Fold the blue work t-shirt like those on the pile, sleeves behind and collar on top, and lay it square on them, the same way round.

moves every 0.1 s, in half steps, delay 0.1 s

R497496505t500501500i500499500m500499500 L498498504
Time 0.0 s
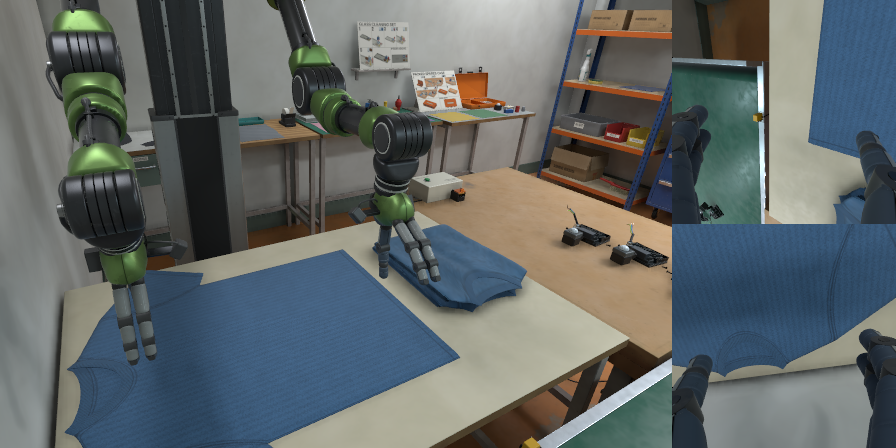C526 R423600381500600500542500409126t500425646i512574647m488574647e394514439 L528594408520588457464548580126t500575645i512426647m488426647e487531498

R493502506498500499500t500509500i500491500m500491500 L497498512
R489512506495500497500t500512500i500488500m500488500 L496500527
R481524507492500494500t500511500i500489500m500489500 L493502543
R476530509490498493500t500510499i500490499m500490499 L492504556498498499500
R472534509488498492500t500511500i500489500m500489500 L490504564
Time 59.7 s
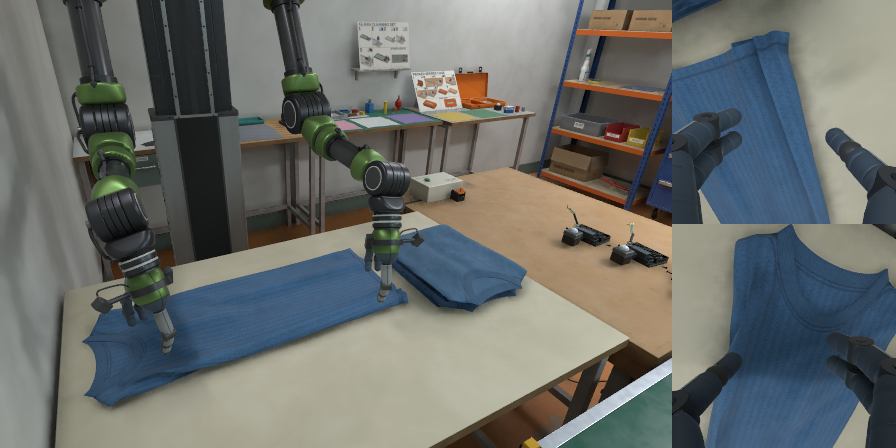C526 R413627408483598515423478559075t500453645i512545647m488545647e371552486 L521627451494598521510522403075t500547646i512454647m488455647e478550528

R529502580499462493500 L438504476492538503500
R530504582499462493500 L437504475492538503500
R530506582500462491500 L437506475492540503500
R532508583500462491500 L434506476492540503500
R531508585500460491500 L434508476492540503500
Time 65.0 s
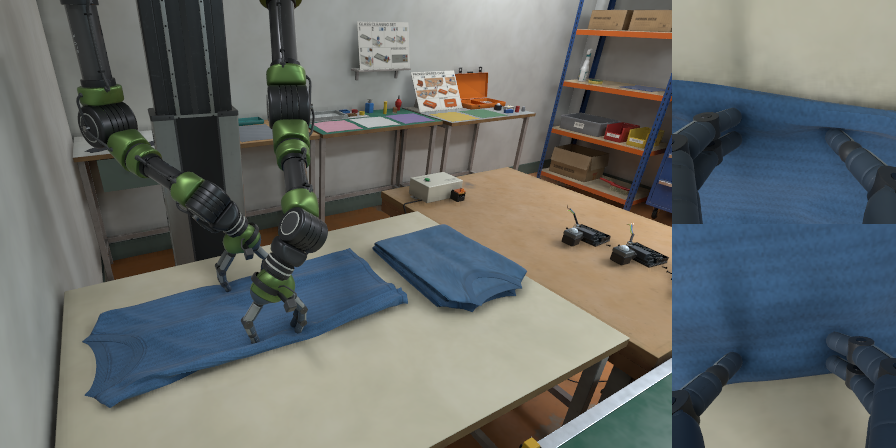C526 R442644476498600499412498453075t500453645i512545647m488545647e359556510 L467645428502600501412502452075t500547646i512454647m488454647e469543509

hold
hold
Lt500501500
Rm500501500
Rt500499500
Ri500501499 Li500499500
Lm500499500
hold
Lt500502500
Ri500500501 Lt500502499
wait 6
Ri500500499 Lt500500501
hold
Ri500501499
Ri500501500m500501500
hold
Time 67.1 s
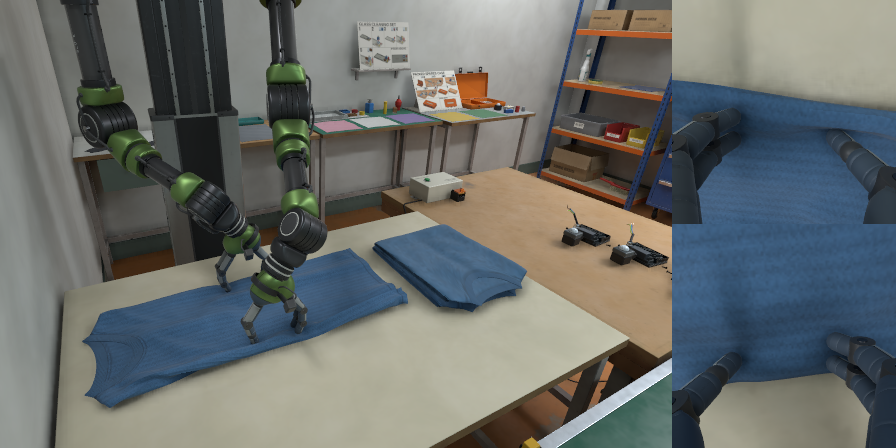C526 R442645476498600499412498453076t500453645i512546646m488546647e359556510 L467645428502600500412502452076t500547646i512454647m488454647e469543509

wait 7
R499502502 L500502504m500500499
L500504504
R499504502 L500506504
hold
Li500499500m500500501
Ri500500501
Ri500499501 Li500501500m500501501
Rt500505500i500495500m500496500 Lt500494500i500505500m500506500
Rt500511500i500492500m500492500 Lt500488499i500509500m500510500
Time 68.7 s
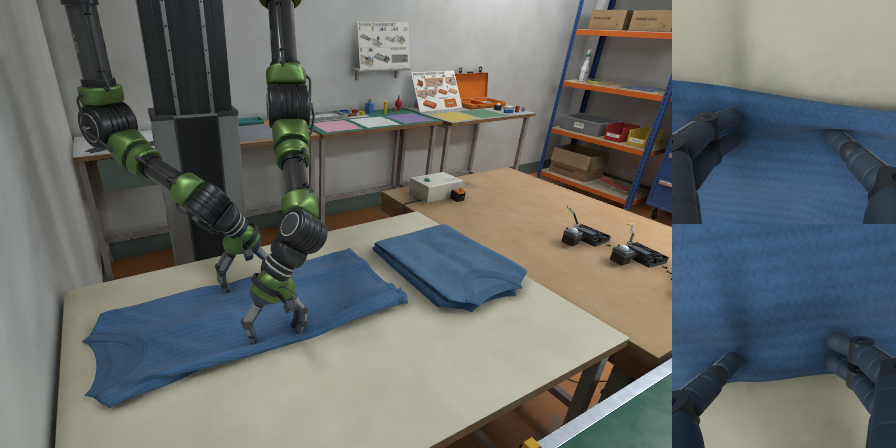C526 R442645476499600499412498453075t500453645i512545647m488546647e359556510 L467645428502600500412502452075t500547646i512455646m488455646e469542508

Rt500515499i500489499m500489499 Lt500483498i500513499m500514499
Rt500515498i500488499m500488499 Lt500485498i500513499m500513499
Ri500490499m500491499 Li500510500m500510499
Rt500506500m500494500 L498504504t500496500i500507500m500507500
Rt500500501i500498500m500498500 Lt500501501i500502501m500502501
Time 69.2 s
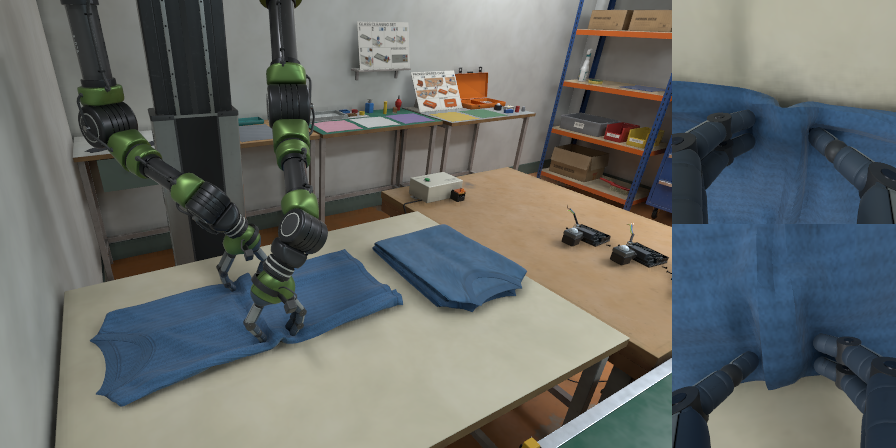C526 R442645476498600499412498453046t500469644i512533646m488533646e359556510 L467645428502600501412502452046t500530644i512468645m488468645e469542508

Rt500493502i500504501m500504501 Lt500507501i500496501m500496501
Rt500489501i500508501m500507501 Lt500510501i500492501m500492501
Rt500489501i500508501m500508501 Lt500510501i500491501m500491501
Rt500491500i500507500m500507500 Lt500509501i500491501m500491501
Rt500493500i500505500m500505500 Lt500507501i500492501m500493500
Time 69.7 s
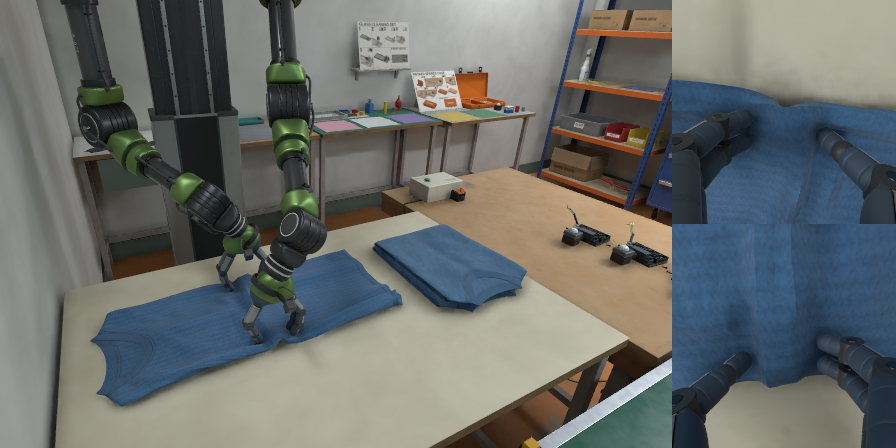C526 R442645476498600499412498453061t500460645i512539646m488539647e359556510 L467645428502600500412502452060t500540645i512463646m488462646e469542508

Ri500504500 Lm500494500
Rt500498500i500501500m500501500 Lt500501500i500498500m500499500
Rt500508500i500495500m500495500 Lt500493499i500505500m500506500
Rt500517498i500488499m500488499 Lt500485498i500512499m500512499
Rt500524495i500482497m500482497 Lt500477496i500518498m500518498
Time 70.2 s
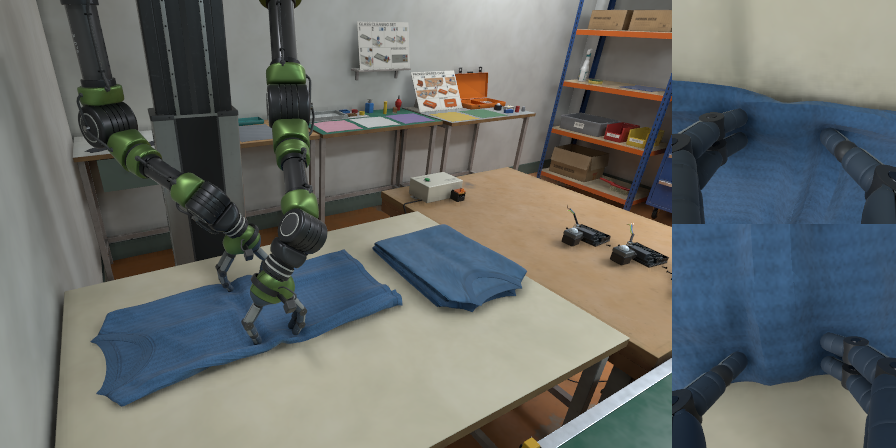C526 R442645476498600499412498453062t500460645i512539646m488540646e359556510 L467645428502600500412502452062t500540645i512461646m488461646e469542508

Rt500522495i500482497m500482497 Lt500480496i500518498m500517498
Rt500512498i500488499m500488499 Lt500489498i500512499
Rt500503501 Lt500496500m500507500
Rt500498502i500499501m500499501 Lt500501502i500502501m500502501
Rt500492503i500505502m500505502 Lt500507503i500496502m500496502
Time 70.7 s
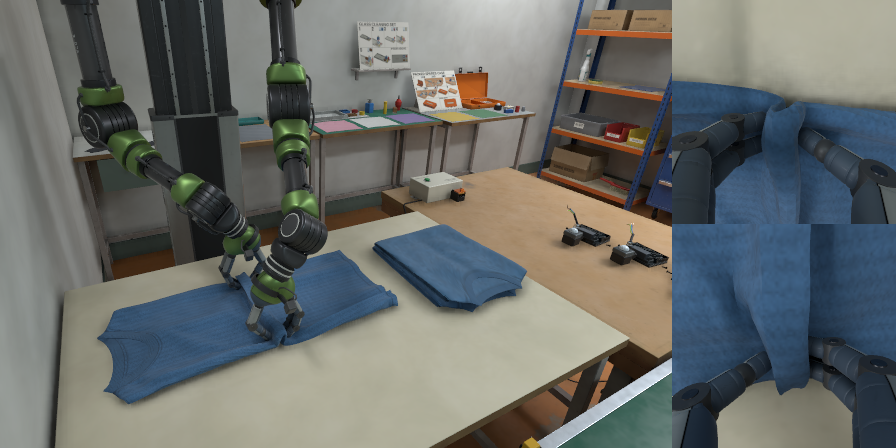C526 R442645476498600499412498453022t500481642i512521645m488521645e359556510 L467645428502600501412502452024t500520643i512479644m488479645e469542508

Rt500486503i500511502m500510502 Lt500513503i500490502m500490502
Rt500485503i500512502m500512502 Lt500514502i500488502m500488502
Rt500487502i500511501m500511501 Lt500512501i500487502m500488501
Rt500490501i500509501m500508501 Lt500509501i500489502m500489501
Ri500507500m500506500 Lt500507500i500491501
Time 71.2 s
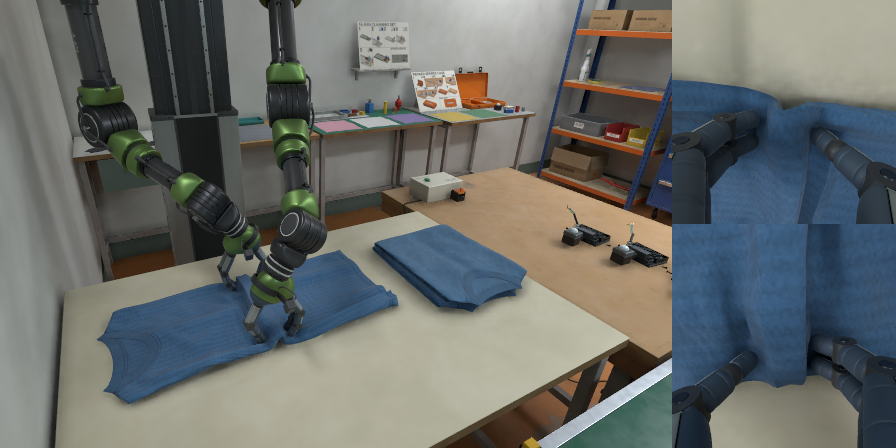C526 R442645476498600499412498453050t500466645i512533646m488534647e359556510 L467645428502600500412502452049t500534645i512468646m488468646e469542508

Rt500495500 Li500493501m500493501
Rt500503500i500498500m500498500 Lt500498500i500501500m500501500
Rt500513498i500489499m500489499 Lt500487498i500510499m500509499
Rt500524494i500481496m500481496 Lt500477495i500518497m500518497
Rt500529490i500477494m500477494 Lt500472491i500523495m500522495
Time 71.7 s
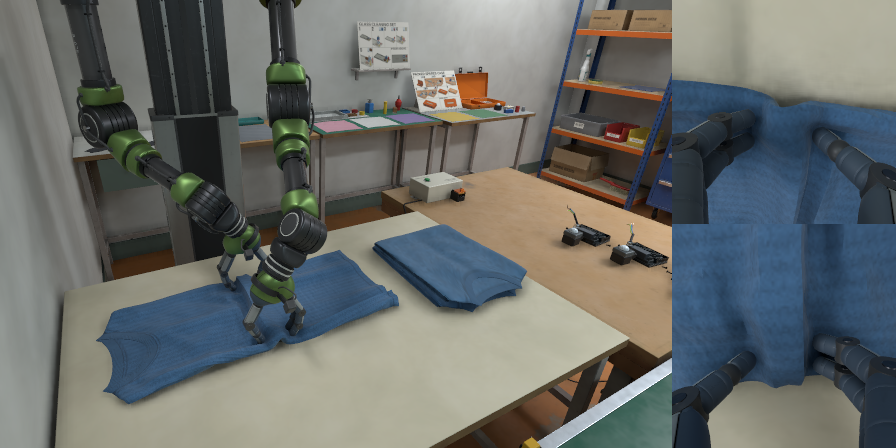C526 R442645476498600499412498453036t500474644i512527645m488527646e359556510 L467645428502600500412502452038t500527644i512472645m488472646e469542508

Rt500521493i500482495m500482495 Lt500479493i500519495m500519495
Rt500508499i500491499m500491499 Lt500491498i500510498m500510498
Rt500498504i500498502m500498502 Lt500501503i500503501m500503501
Rt500497503i500500502m500500502 Lt500503503i500501502m500500502
Rt500492503i500505502m500505502 Lt500508504i500496503m500495503
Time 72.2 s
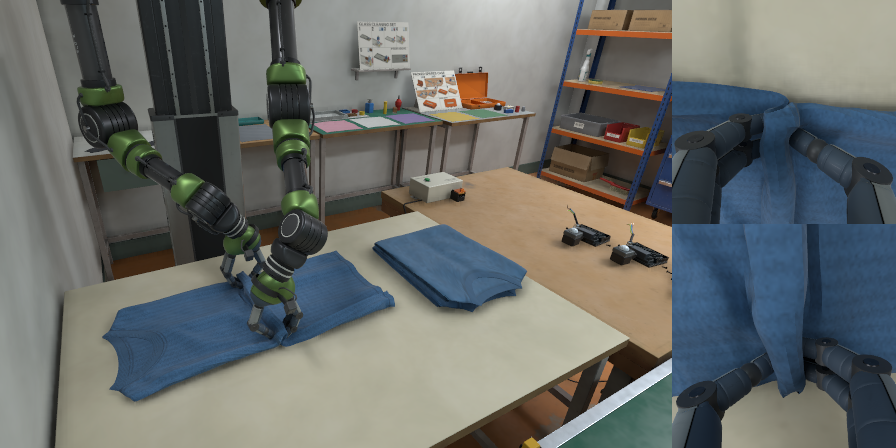C526 R442645476498600499412498453011t500487642i512515644m488515644e359556510 L467646428502600500412502452011t500513641i512485644m488486644e469542508

Rt500487503i500510502m500510502 Lt500513504i500490503m500489503
Rt500486503i500512502m500511502 Lt500514503i500488502m500487502
Rt500488503i500511502m500511502 Lt500512502i500487502m500487502
Rt500491502i500509502m500509502 Lt500509502i500489502m500489502
Rt500493501i500507501m500507501 Lt500507502i500491502m500491502
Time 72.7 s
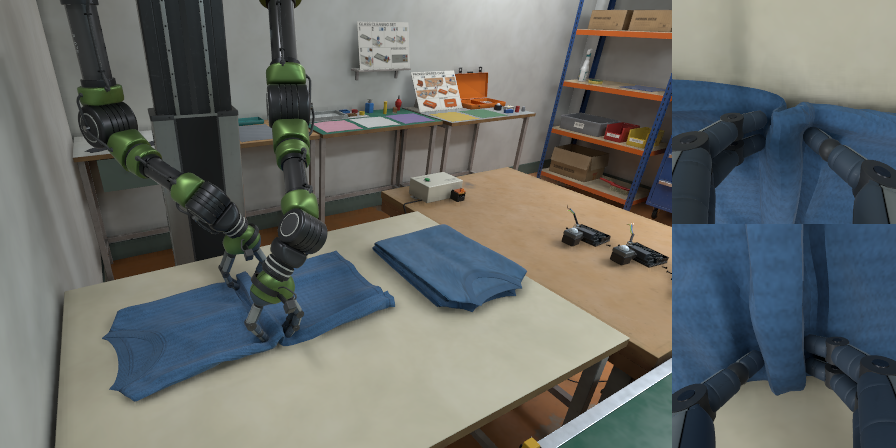C526 R442645476498600499412498453038t500472645i512527646m488527647e359556510 L467645428502600500412502452037t500528645i512474646m488474646e469542508

Lt500505501
R499504502t500503499i500498499m500498499 L500506504t500498499i500501500m500501500
Rt500512497i500491498m500490498 Lt500489497i500508498m500508498
Rt500521494i500484496m500483496 Lt500481494i500514496m500515496
Rt500526490i500479494m500479494 Lt500478493i500517496m500517496
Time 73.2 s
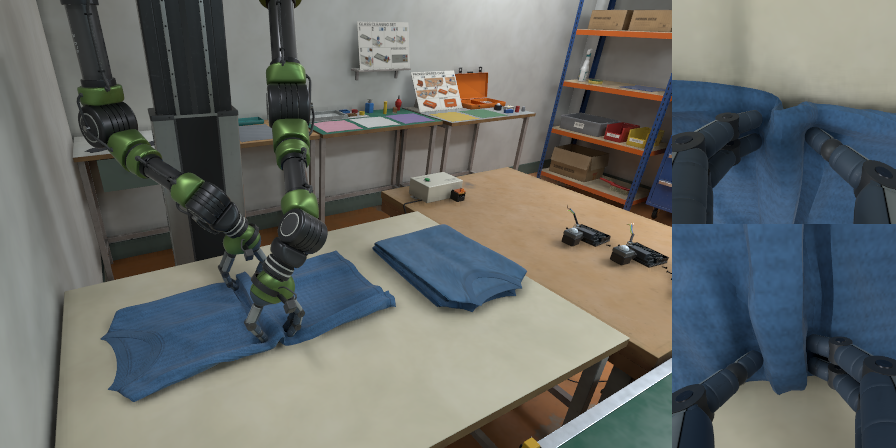C526 R442645476498600499412498453026t500479643i512523645m488522645e359556510 L467645428502600500412502452027t500521643i512477645m488478645e469542508

Rt500517494i500486496m500486496 Lt500486496
Rt500505500i500494500m500494500 Lt500496500i500506500m500505500
Rt500500502i500498501m500497501 Lt500500502i500503501m500502501
Rt500498502i500500501m500500501 Lt500503502i500500501m500499501
Rt500492503i500505502m500505502 Lt500508503i500496502m500494502
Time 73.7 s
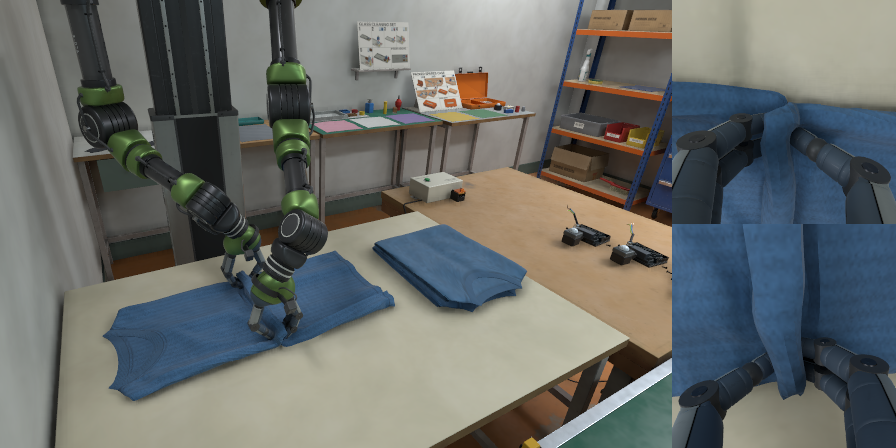C526 R442645476498600499412498453009t500488642i512514644m488514645e359556510 L467645428502600500412502452011t500513642i512485644m488486644e469542508

Rt500488503i500509502m500509502 Lt500511503i500493502m500491502
Rt500489503i500509502m500509502 Lt500510503i500492503m500491503
Rt500490502i500508502m500509501 Lt500508502i500492502m500491502
Rt500495502i500504502m500505501 Lt500502501i500496502m500496502
Rt500501500i500500501m500499500
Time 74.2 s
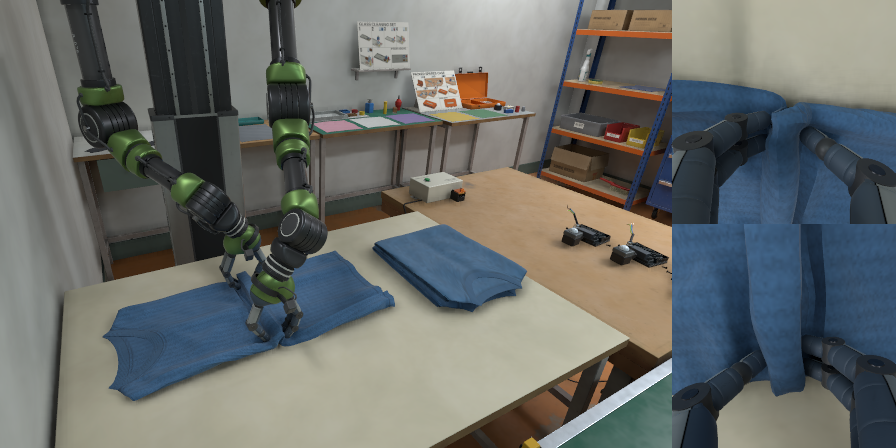C526 R442645476498600499412498453029t500476645i512522646m488522646e359556510 L467645428502600500412502452027t500523645i512479646m488479646e469542508

Rt500508498i500494499m500493499 Lt500498499i500500501m500501500
Rt500514495i500490497m500489497 Lt500494498i500504499m500504499
Rt500517494i500487496m500486496 Lt500490497i500507498m500507498
Rt500514494i500489496m500488496 Lt500485495i500511497m500511497
Rt500507498i500494498m500493498 Lt500485494i500512496m500512496
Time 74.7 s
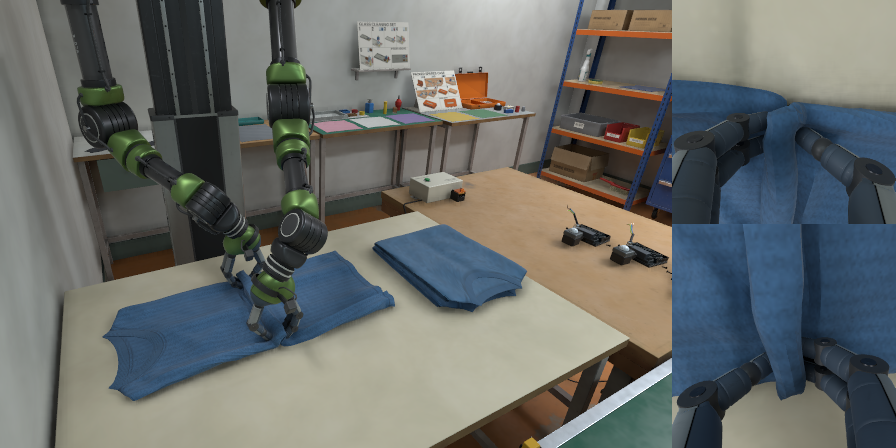C526 R442645476498600499412498453008t500488641i512513644m488513644e359556510 L467645428502600500412502452016t500516643i512483645m488483645e469542508

Rt500506499i500494499m500494499 Lt500485493i500513496m500513496
Rt500505499i500495499 Lt500488495i500511497m500510497
Rt500512495i500490497m500489497 Lt500485494i500514496m500513496
Rt500513494i500489496m500488496 Lt500485493
Rt500520489i500483493m500483492 Lt500480490i500518493m500517493
Rt500522488i500482492m500481491 Lt500478488i500519492m500518492
hold
hold
Ri500482492
hold
hold
Rt500522488
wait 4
R499492502 L498494504
R499484502 L498486504
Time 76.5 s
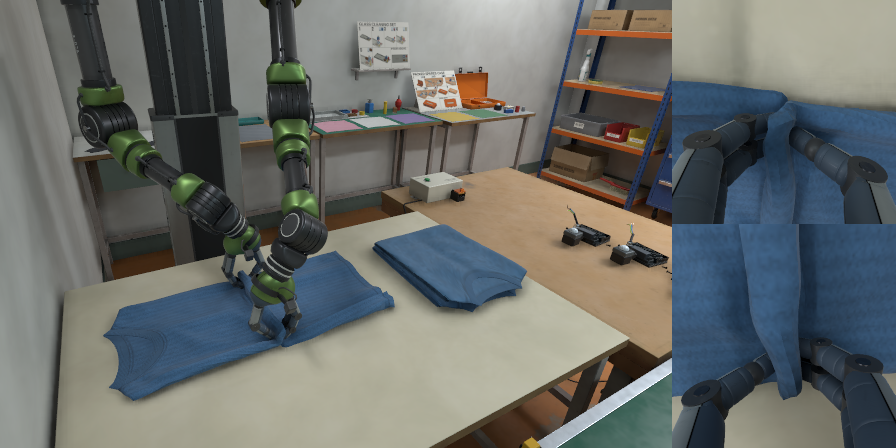C526 R442645476498600499412498453004t500490642i512511644m488511644e359556510 L467645428502600500412502452006t500511642i512488644m488489644e469542508

R499478502 L498478504
R499472502 L499472502i500519492
R499468502 L499468502
R499466502 L499464502m500518492
R499464502 L500462500
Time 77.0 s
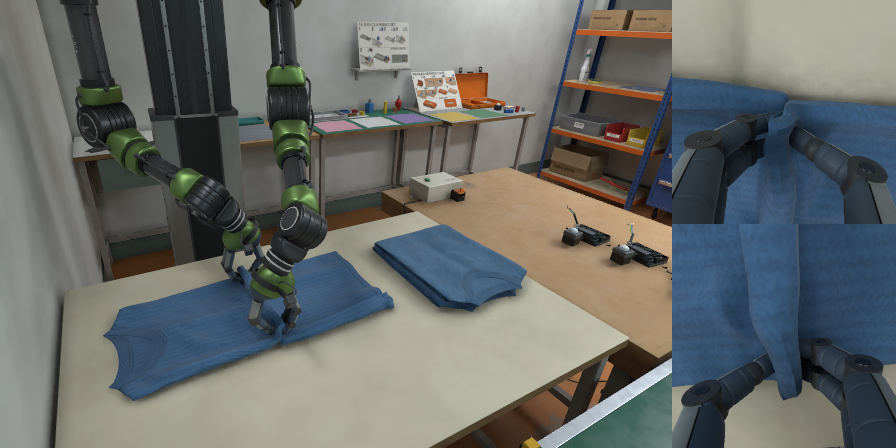C526 R442640476498600499412498453004t500490642i512511644m488511644e357556511 L467641428502600501412502452005t500511642i512488644m488489644e468545513

R499462502 L501460503t500478488
R499460502 L500458500
R499458502 L500456500
R499454502 L500454500
R499452502 L500452500
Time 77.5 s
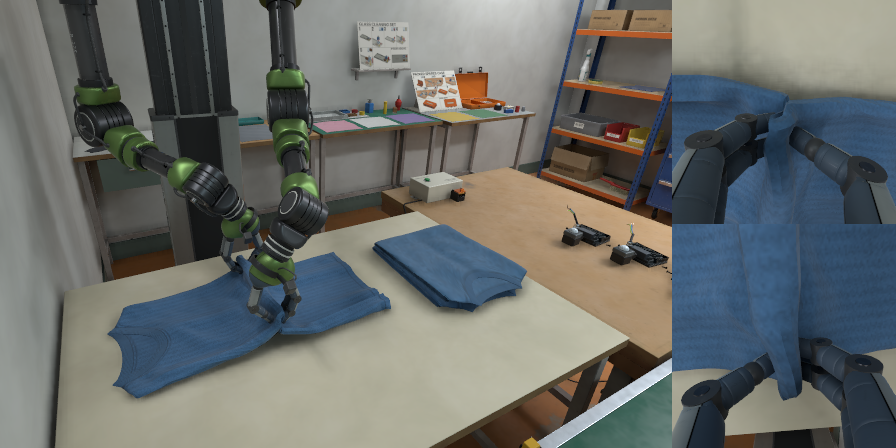C526 R442633476498600499412498453004t500490642i512511644m488511644e355556512 L467633428502600500412502452005t500511642i512488644m488489644e467547516

R499450502 L500450500
R500450500501500498500 L500450500
R500448500 L500448500
R500448500 L500446500499500502500
R500446500 L500444500
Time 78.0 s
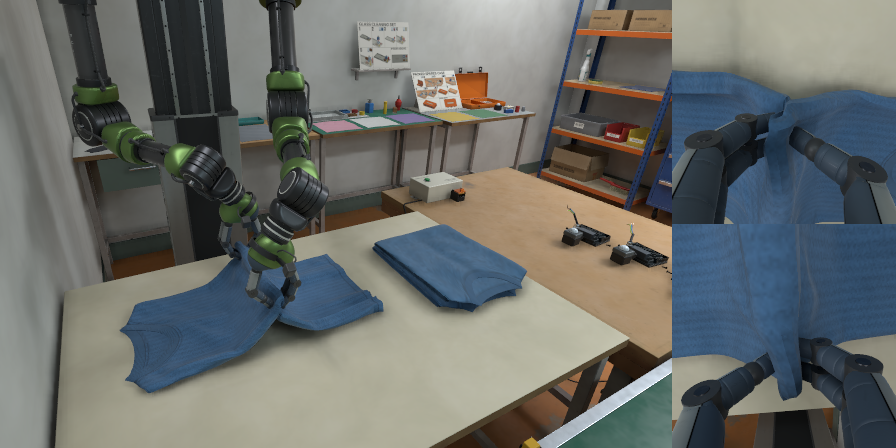C526 R442623476499600499412499453004t500490642i512511644m488511644e354555513 L468623428502600500412502452005t500511642i512488644m488489644e467548519

R500446500 L500444500
R501444498 L500444500
R501444498 L500446500
R501444498 L501446498
R500446500 L501446498
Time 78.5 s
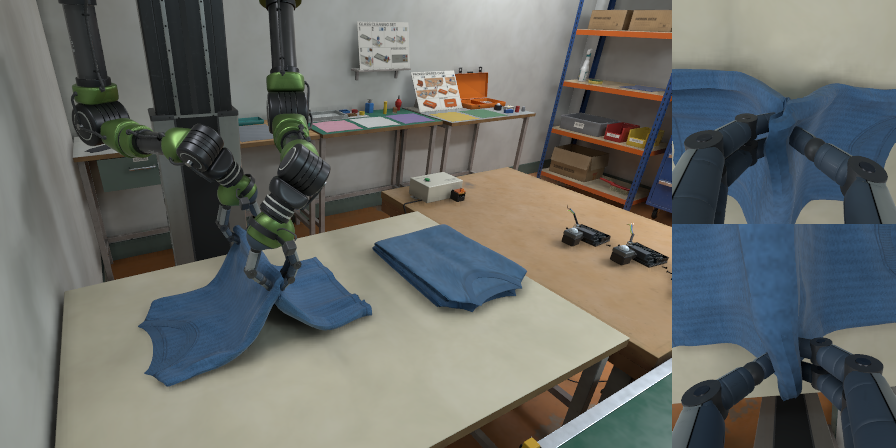C526 R442611476499600499412499453004t500490642i512511644m488511644e354555514 L468611427501600500412501452005t500511642i512488644m488489644e467549521

R501446498 L501444498
R501446498 L501444498
R501446498501500498500 L501446498
R501448498 L501448498
R501450498 L501448498
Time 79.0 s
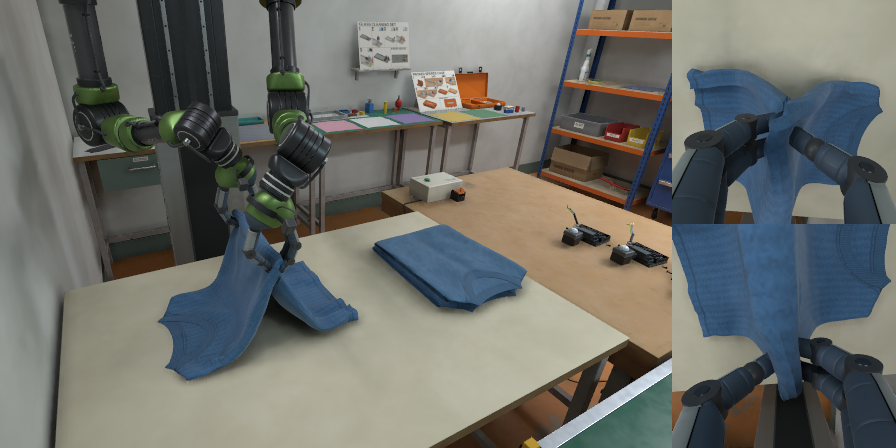C526 R442601475499600499412499453004t500490642i512511644m488511644e355555513 L468601427501600500412501452005t500511642i512488644m488489644e467548520

R501450498 L501450498
R501452498 L501452498
R500454500 L501452498
R500456500 L501454498
R501458498 L501456498
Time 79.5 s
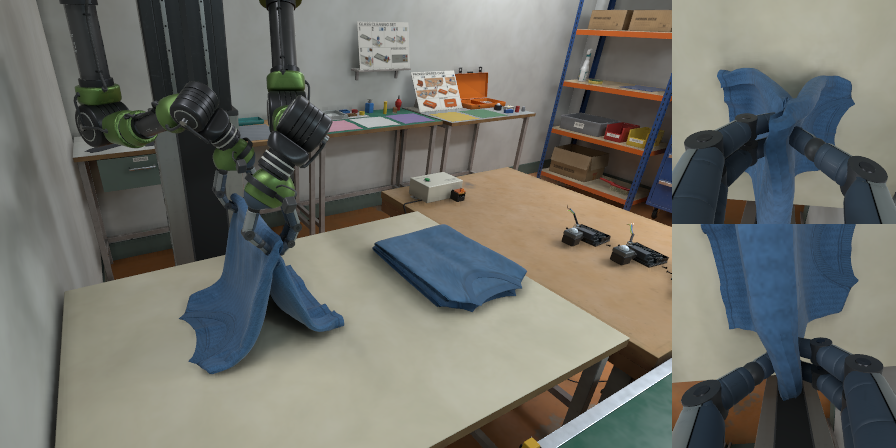C526 R442591474500600500412500453004t500490642i512511644m488511644e356556512 L468591426501600500412501452005t500511642i512488644m488489644e467548518

R501460498 L500460500
R501462498 L500462500
R500466500 L500466500
R500468500 L501468498499500502500
R500470500 L501470498
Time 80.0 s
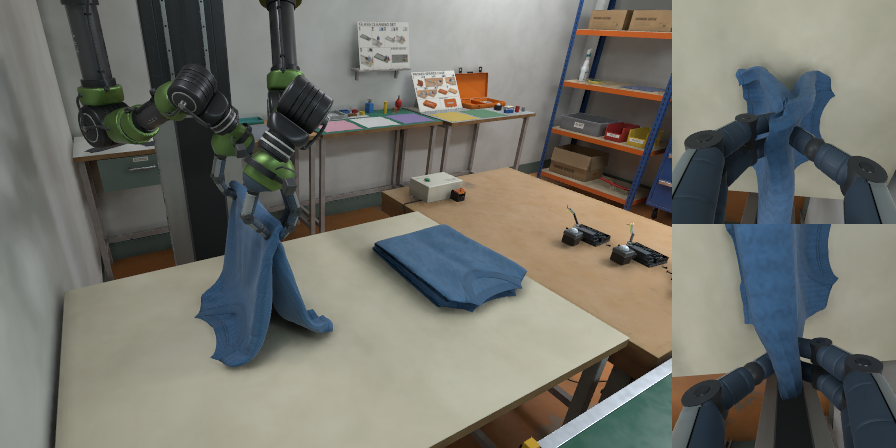C526 R443582473500600500412500453004t500490642i512511644m488511644e359556510 L469582425501600500412501452005t500511642i512488644m488489644e468547516

R501472498 L500474500
L500482500
hold
L499494502
R499498502501500498500
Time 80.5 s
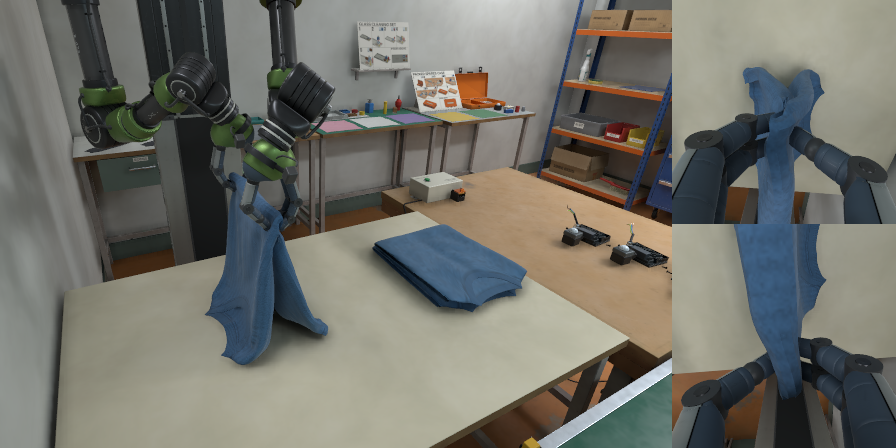C526 R443578473500600500412500453004t500490642i512511644m488511644e361556509 L469579425500600500412500452005t500511642i512488644m488489644e468546515

hold
hold
hold
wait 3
R500486500 L500486500
R501472498 L502472496
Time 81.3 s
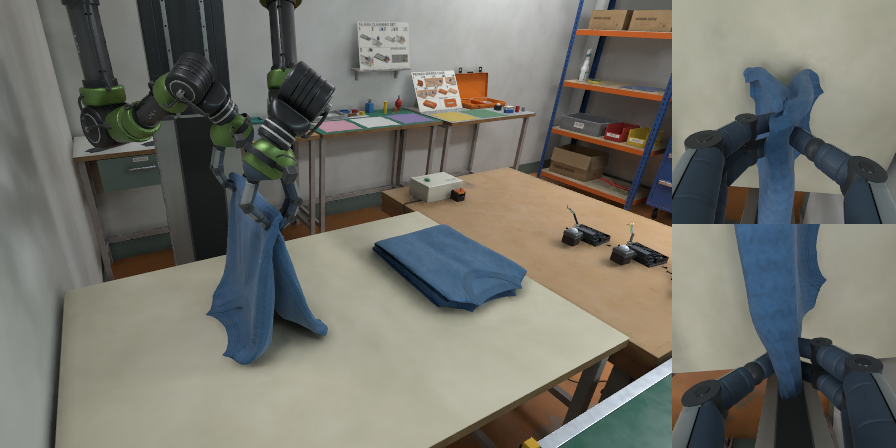C526 R443578473501600500412501453004t500490642i512511644m488511644e361556509 L469578425500600500412500452005t500511642i512488644m488489644e468546515

R506456492 L506456492
R509448486 L510448487
R514442480 L516442481
R518440475 L520442476
R522446471500498500500 L525444470500498500500
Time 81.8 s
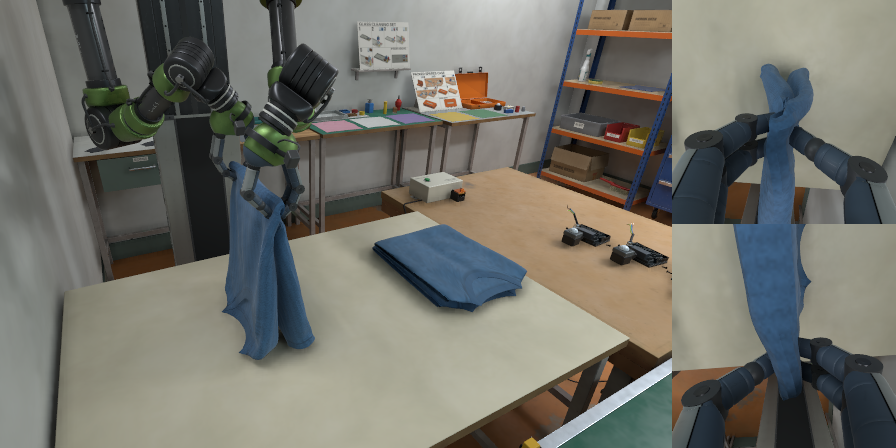C526 R445569470501600500412501453004t500490642i512511644m488511644e368555504 L471569422500600500412500452005t500511642i512488644m488489644e470543509

R524452467 L528452469
R528462463 L532460464
R532470455497496501500 L536468460500496500500
R537476449497494501500 L548474454499494502500
R543478441496492500500 L557478449499490502500
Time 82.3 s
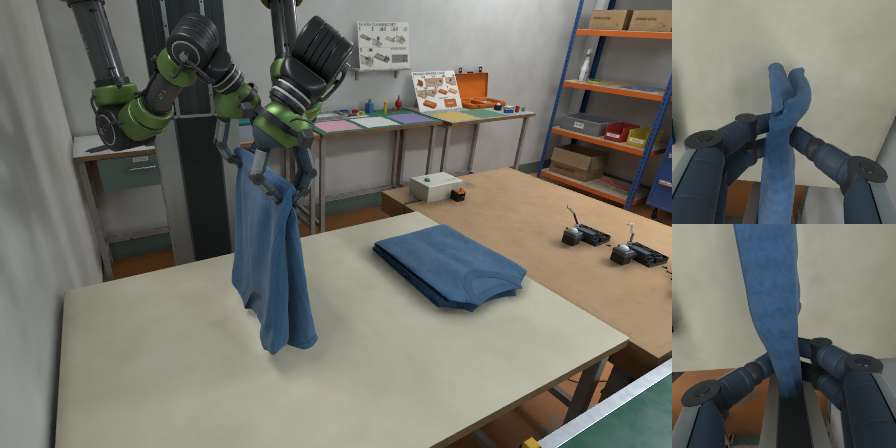C526 R451560462500600500413500451004t500490642i512511644m488511644e379553496 L477561414500600500413500451005t500511642i512488644m488489644e474536500

R548482434496488500500 L567482445496488503500
R553484428495486502500 L574484444496486503500
R554486426492484503500 L581486445496486505500
R553488428492484503500 L582488448496484505500
R554490432492482503500 L582490452493482506500
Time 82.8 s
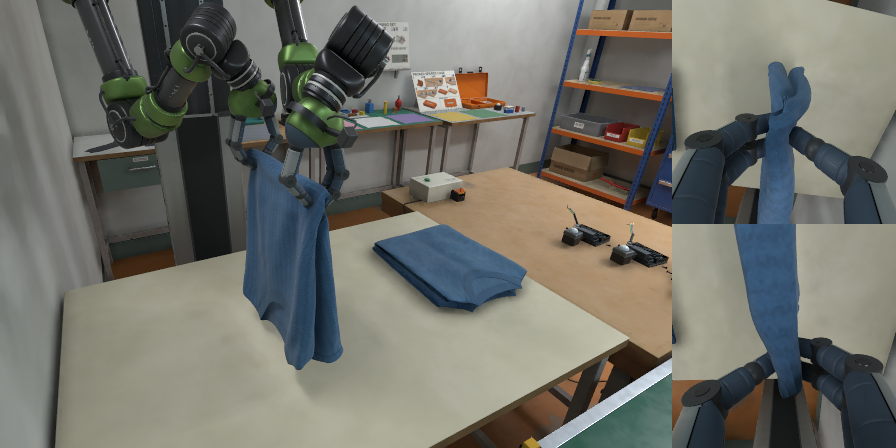C526 R461557447499600496418497443004t500490642i512511644m488511644e391547484 L492558402497600499418497443005t500511642i512488644m488489644e482526491

R553494434491480505500 L582492457492480507500
R551494433489476506500 L586494463489476508500
R551496433485474508500 L590496467488472512500
R554496432482470509500 L594496473485470513500
R555496433479468512500 L596496478482468514500
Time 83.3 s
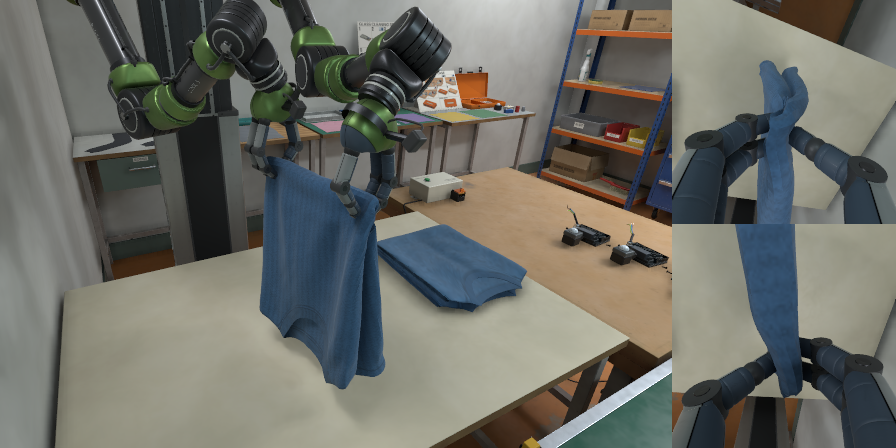C526 R471556434496599490427490433004t500490642i512511644m488511644e401539476 L508557393492599493427490432005t500511642i512489644m488489644e490519487

R552496436479466512500 L594496487480466515500
R548496440478464514500m500481491 L591496494478464514500
R543496445477464511500 L582496503478464514500
R539494450477464511500 L575496510479464512500
R536494455477462511500m500480491 L569494517477464511500
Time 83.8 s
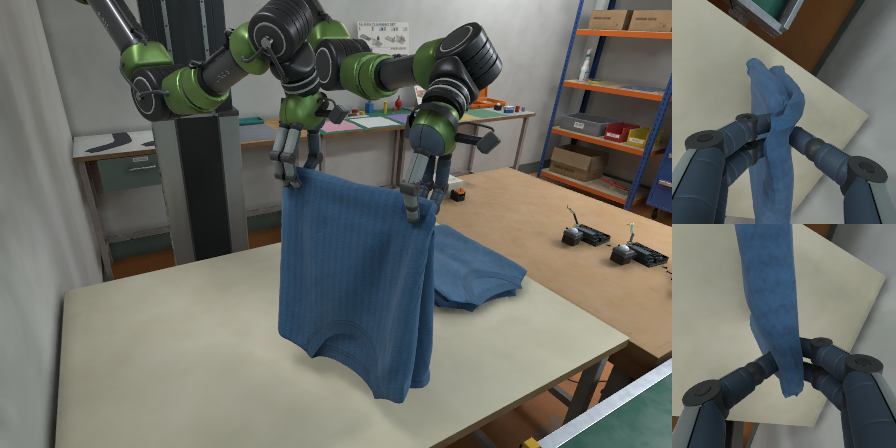C526 R483556418490596472448471419004t500491642i512512645m488511644e414526469 L529557389485596476449471419005t500511642i512489644m488489644e501518492

R535494457477462511500 L566494520475462511500
R535496457475462511500i500481491 L562494524473460510500
R533494458473462510500 L559494530472460507500
R532494460473462510500 L551494533472460507500
R530494463474462508500 L547494537473460505500
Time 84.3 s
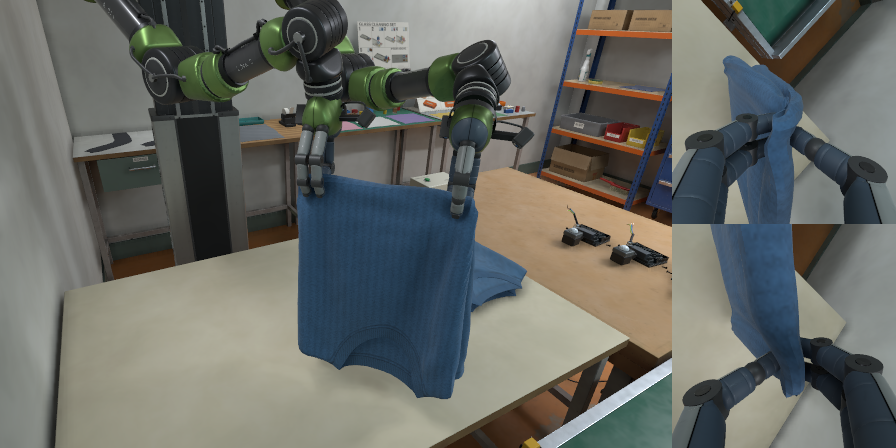C526 R490556409492589456472456415003t500491641i512512645m488511645e420520467 L542556392487589457473455415005t500511642i512489644m488490644e502525500

R527494466477464507500 L537494539476462504500
R522492471478464505500 L532494541477462502500t500477488
R521492474479466503500 L524492542478464501500
R519492478479466503500 L521492545480464500500
R519492478481468502500 L516492545481464498500t500477487i500519491
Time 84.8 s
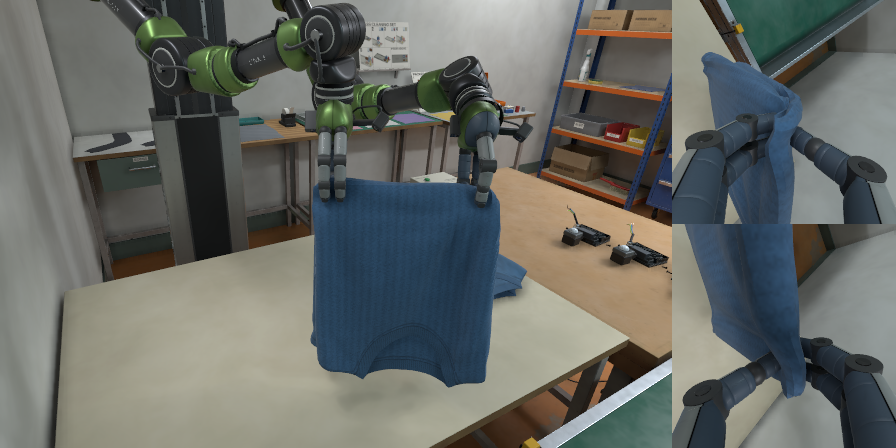C526 R497554401501581441496441420003t500491641i512512645m488512645e424516468 L551555400498580440497440420005t500511642i512489644m488490644e497537512

R518492480481468502500 L513492543483466499500m500518491
R518492480484468501500 L509492542484466497500
R518492480485468500500 L506490540486468498500
R516492479486470498500 L502490538486468496500
R516490479486470496500 L499490535486470496500
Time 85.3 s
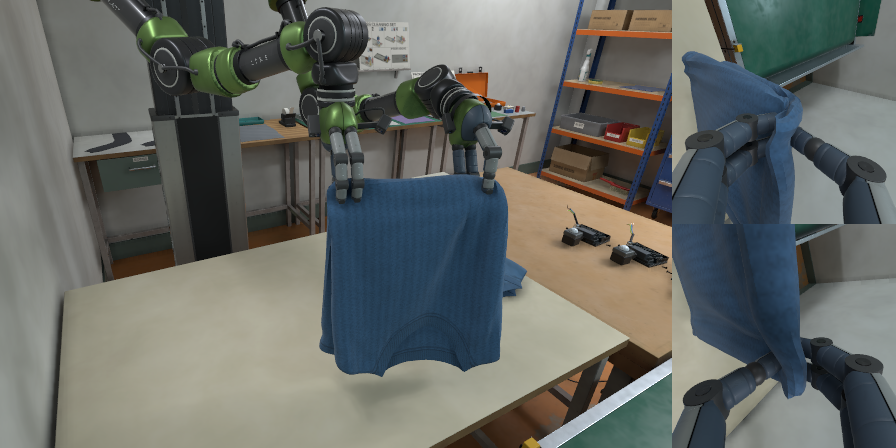C526 R502553396516572432516431430003t500492641i512512645m488512645e424517468 L556553409516572432517430430004t500511642i512489644m488490644e487546524

R515490483488472497500 L497490534489470495500
R514490484489474495500 L495490531489472495500
R510490487491476496500 L494490528491476496500
R508490488493478497500 L494490523493480497500
R507492490495482497500 L493490519495482497500
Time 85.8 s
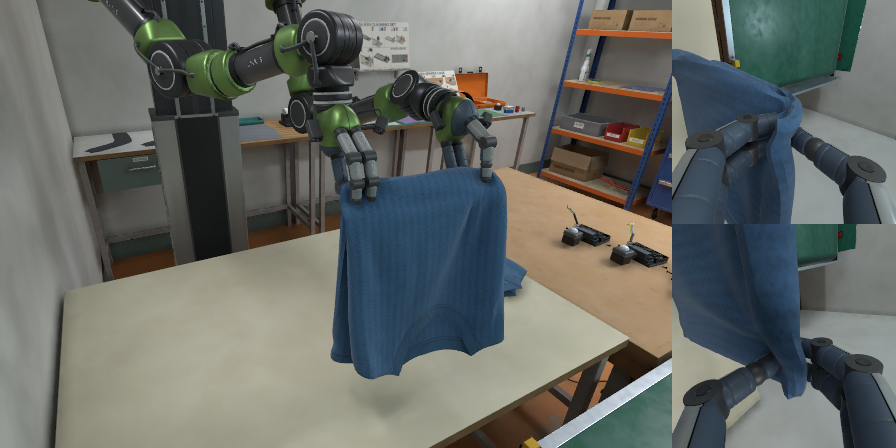C526 R506551392531566432527425440003t500492641i512512645m488512645e422518468 L556552415532566432527425440004t500511642i512489644m488490644e480550530

R503494493496486498500 L492494516496486498500
R502496496 L493494510
L495496506498496499500
hold
hold
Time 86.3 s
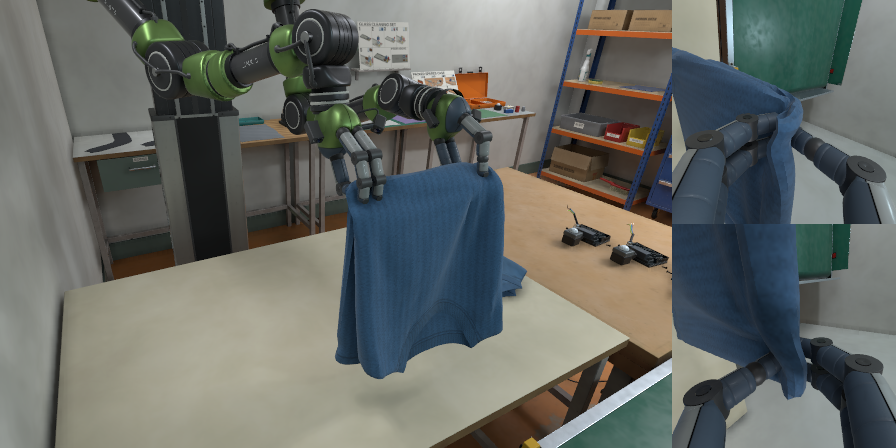C526 R507551391537564433531423443003t500492641i512512645m488512645e422518467 L555551418537564433531423444004t500511642i512489644m488490644e478551532

hold
hold
hold
R493496501 L495498502
hold
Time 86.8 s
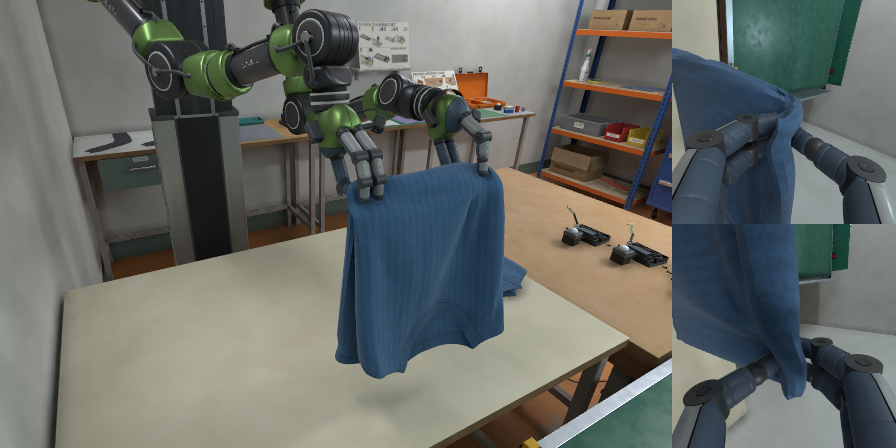C526 R507551391537564433531423443003t500492641i512512645m488512645e422518467 L555551418537564433531423444004t500511642i512489644m488490644e478551532

hold
hold
hold
hold
hold
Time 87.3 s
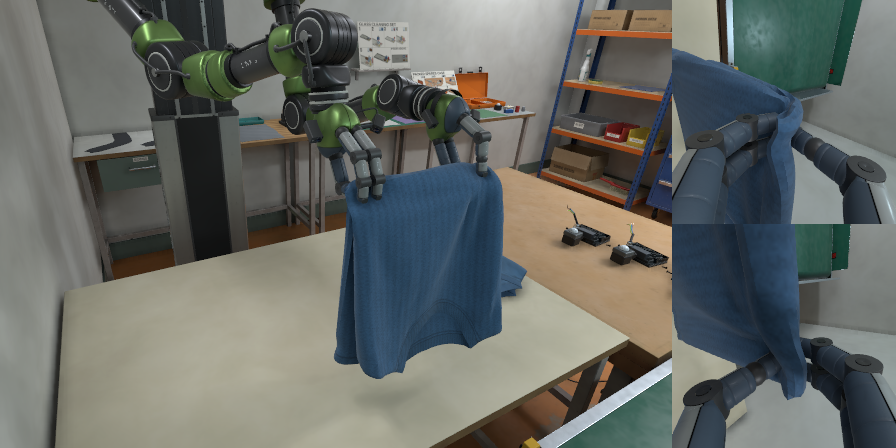C526 R507550391537564433531423443003t500492641i512512645m488512645e422518467 L555551418537564433531423444004t500511642i512489644m488490644e478551532

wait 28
B500501500
B499503500
B499506500
B498507500
B498508500
B498509500
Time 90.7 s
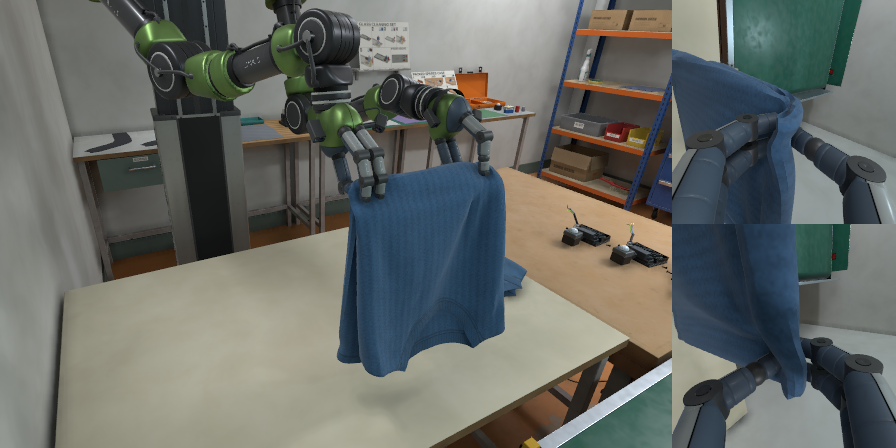C526 R509551392537564433531423443003t500492641i512512645m488512645e424518469 L557551419537564433531423444004t500511642i512489644m488490644e480551534

B498510500
B498510500
B498509500
B499508499
B499507500
